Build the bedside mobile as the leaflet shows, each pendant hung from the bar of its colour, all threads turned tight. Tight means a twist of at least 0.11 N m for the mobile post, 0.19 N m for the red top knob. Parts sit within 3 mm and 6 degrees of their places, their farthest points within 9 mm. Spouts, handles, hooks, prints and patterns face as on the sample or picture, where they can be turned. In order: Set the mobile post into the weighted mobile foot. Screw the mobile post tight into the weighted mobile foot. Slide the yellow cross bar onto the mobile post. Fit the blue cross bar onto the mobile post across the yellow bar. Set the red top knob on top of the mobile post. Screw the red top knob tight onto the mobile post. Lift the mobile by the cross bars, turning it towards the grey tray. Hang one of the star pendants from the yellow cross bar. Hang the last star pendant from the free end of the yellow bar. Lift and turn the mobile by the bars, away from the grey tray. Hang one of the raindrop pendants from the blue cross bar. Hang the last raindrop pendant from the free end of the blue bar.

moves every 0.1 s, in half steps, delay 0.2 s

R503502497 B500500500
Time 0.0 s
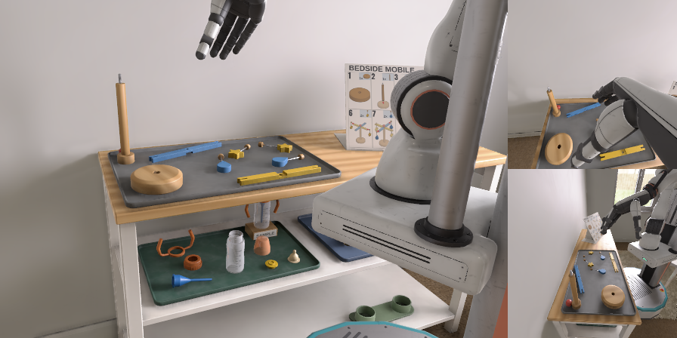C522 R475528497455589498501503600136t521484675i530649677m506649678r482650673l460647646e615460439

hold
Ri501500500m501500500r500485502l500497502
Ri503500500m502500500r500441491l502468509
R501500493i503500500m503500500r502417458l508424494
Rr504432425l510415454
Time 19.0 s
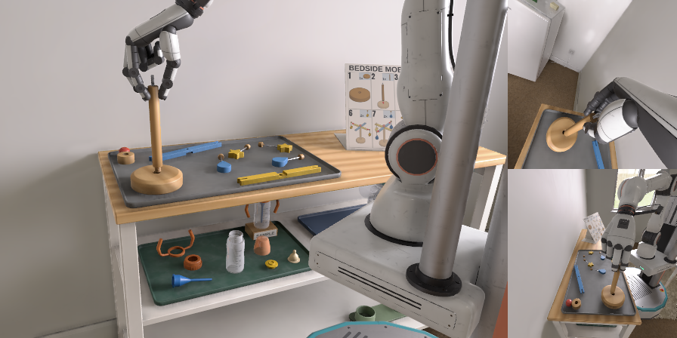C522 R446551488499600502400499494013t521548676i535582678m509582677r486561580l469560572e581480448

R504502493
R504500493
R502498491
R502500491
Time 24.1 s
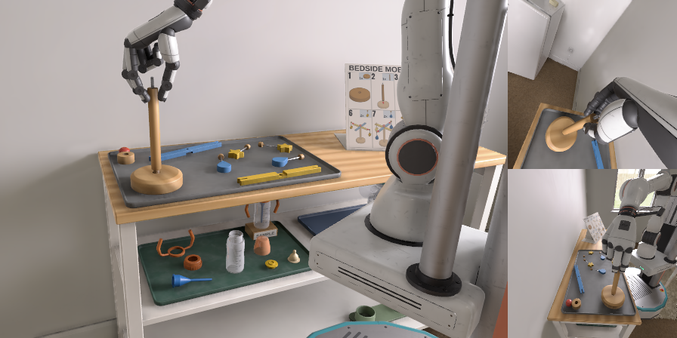C522 R445552487499600504400499495013t521547677i534581678m509582678r486561580l469560572e581480448

hold
R498500493
R500502494
R501504493
R501506493
hold
R501508496
hold
R502506494
R501504493
R497502495
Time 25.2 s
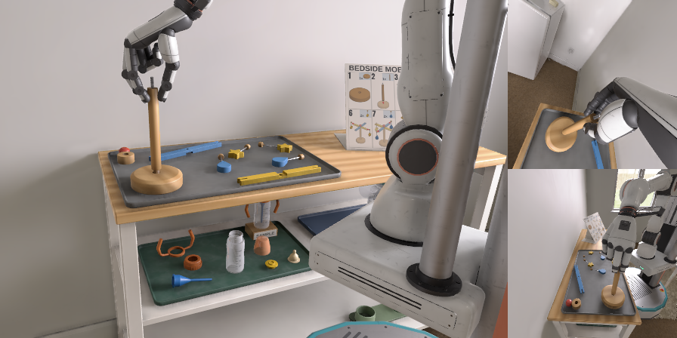C522 R445552487499600504400499495013t521547677i534581678m509582678r486561580l469560572e581480448

hold
R498500493
R498498496
R500500497
R503502497
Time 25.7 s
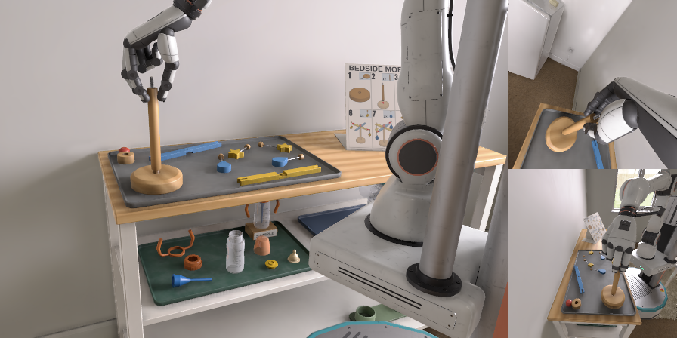C522 R445552487499600504400500495013t521547677i534581678m509582678r486561580l469560572e580480448

R501504496
R500506497
hold
R501506496
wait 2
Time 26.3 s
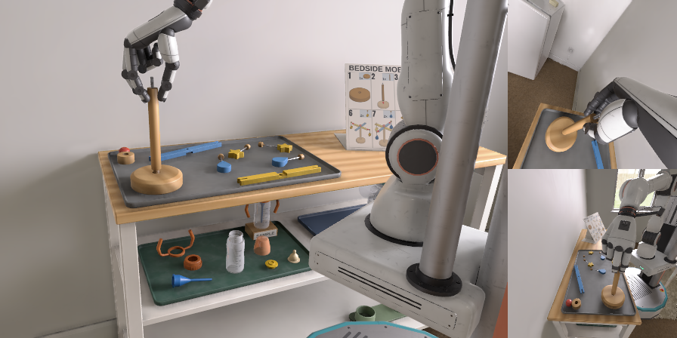C522 R445552487499600504400499495013t521547677i534581678m509582678r486561580l469560572e580480448

hold
R502506494
R501504496
R501500498
hold
R500500497
R503498497
R504500498
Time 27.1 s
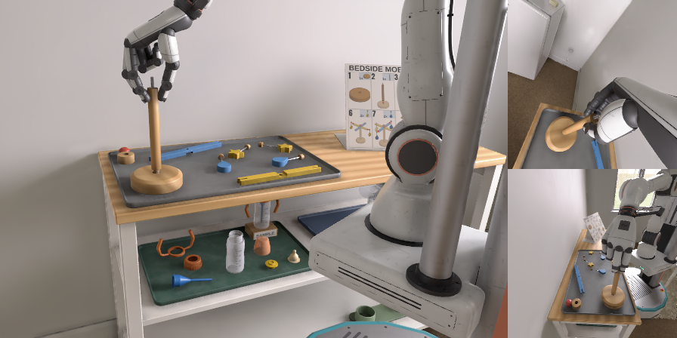C522 R445552487499600504400499495013t521547677i534581678m509582678r486561580l469560572e581480448

R503502497
R503504497
R503506497
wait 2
R505502497
hold
R505500494
hold
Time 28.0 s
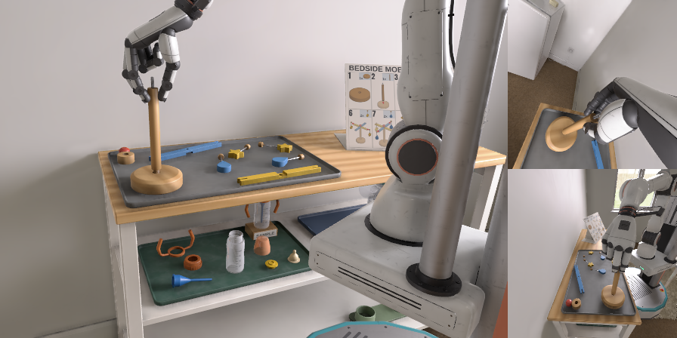C522 R445552487499600504400499495013t521548676i534581678m509583678r486561580l469560572e581480448

R501500496
R501502496
R503504497
R501506496
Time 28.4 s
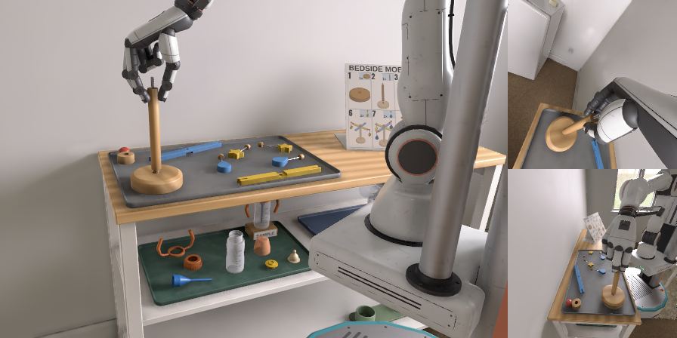C522 R445552487499600504400499495013t521548676i534581678m509582678r486561580l469560572e581480448

hold
R504506495
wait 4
R502504494
R502502491
R504502493
hold
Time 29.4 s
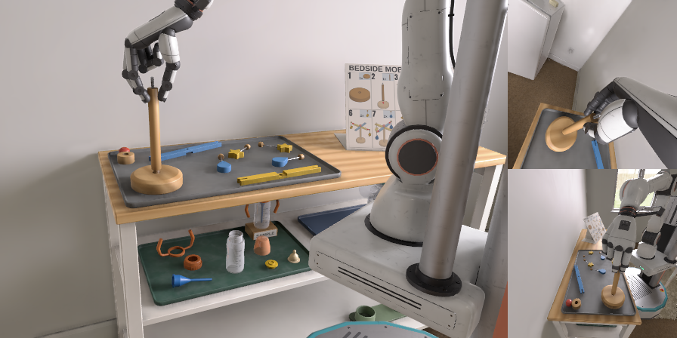C522 R445552487499600504400499495013t521548676i534581678m509582678r486561580l469560572e581480448

R502504494
R501506496
hold
R501504493
R501502490
R500502487
R499502489
R499500492
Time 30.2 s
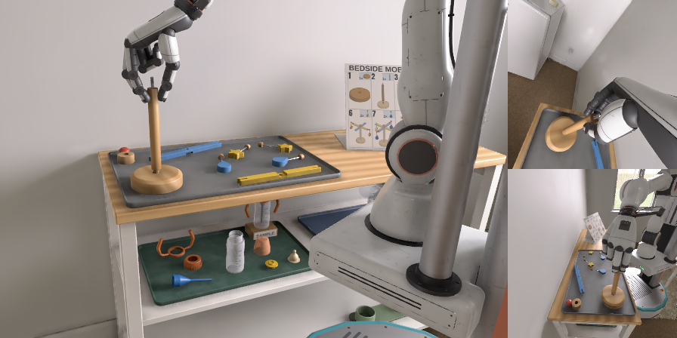C522 R445552487499600504400499495013t521547676i534581678m509582678r486561580l469560572e581480448

hold
R500502494
R500504494
hold
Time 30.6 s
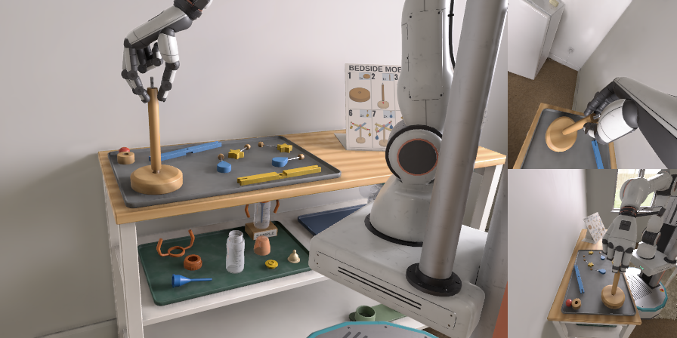C522 R445552487499600504400499495013t521547676i534581678m509582678r486561580l469560572e581480448

R501506493
R499504492
R496502492
R498502493
R501502496
hold
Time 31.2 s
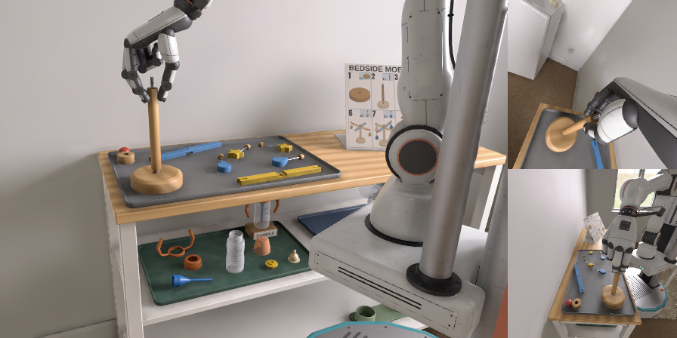C522 R445552487499600504400499495013t521547677i534581678m509582678r486561580l469560572e581480448

hold
R500504494500516500500t505523493i497486495
R500504494499532502500t505521494i497487495m499493497
R500504494500544503500t505519494i497488495m499494497
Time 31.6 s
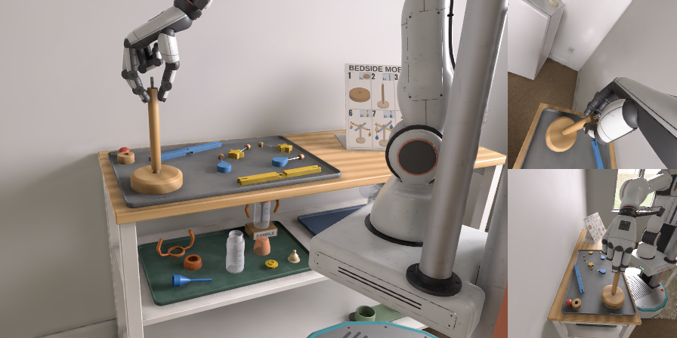C522 R445552487499600504400499495013t521547677i534581678m509582678r486561580l469560572e581480448

R500504494502550501500t504518495i497489496m500495498
R500504494500552500500t504517495
R500504494500554500500m500496498
R501504493502558501500t503516495i498489496
